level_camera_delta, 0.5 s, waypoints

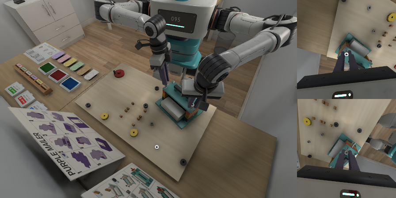R 59 491 465, 19 98 -8, 39 0 92, 16. L 166 503 329, 3 98 21, -99 0 13, 16. Base. Camera 681, -4 81 59, 100 5 0

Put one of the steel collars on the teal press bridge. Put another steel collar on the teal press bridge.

R504511500500499500484 L500500500500500500485 B500500500
